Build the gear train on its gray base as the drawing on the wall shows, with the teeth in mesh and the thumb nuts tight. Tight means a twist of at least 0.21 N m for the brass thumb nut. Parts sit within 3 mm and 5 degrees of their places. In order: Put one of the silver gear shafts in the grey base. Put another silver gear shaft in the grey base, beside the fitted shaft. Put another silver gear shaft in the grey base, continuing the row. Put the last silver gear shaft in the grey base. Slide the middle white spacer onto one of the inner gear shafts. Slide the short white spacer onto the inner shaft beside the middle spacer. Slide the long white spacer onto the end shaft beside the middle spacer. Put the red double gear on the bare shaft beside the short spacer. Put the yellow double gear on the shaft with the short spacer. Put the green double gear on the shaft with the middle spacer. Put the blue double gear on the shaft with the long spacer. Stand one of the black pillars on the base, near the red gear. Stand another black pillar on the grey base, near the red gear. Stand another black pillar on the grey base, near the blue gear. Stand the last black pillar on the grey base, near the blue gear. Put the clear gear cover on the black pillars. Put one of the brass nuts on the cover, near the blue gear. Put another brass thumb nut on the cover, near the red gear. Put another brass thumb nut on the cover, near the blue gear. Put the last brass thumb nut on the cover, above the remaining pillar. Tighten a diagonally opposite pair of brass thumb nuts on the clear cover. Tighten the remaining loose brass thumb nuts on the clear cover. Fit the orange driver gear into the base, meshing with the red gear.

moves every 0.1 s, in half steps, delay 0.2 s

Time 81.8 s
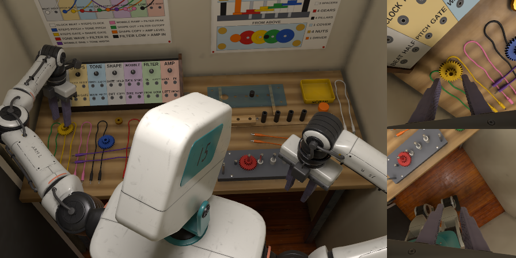C555 R553728356500600500573500432036e610678310 L372780452486597478584500446044e374702393

L499512499500518500500
L497518497500522500500
L500522497500522500500
L499524499500518500500
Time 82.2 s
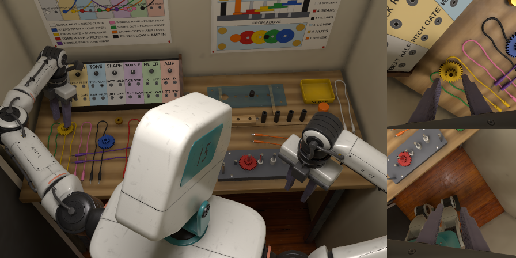C555 R553728356500600500573500432036e610678310 L371782452484597480578500437044e373702392

L499526499500512500500
L500524500
L500514500
hold
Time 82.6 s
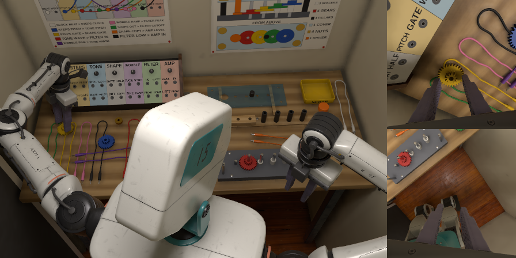C555 R553728356500600500573500432036e610678310 L371788451481596481570500428044e372704392

hold
L500500500501500499460
L500500500500500500460
L501500501500500500460
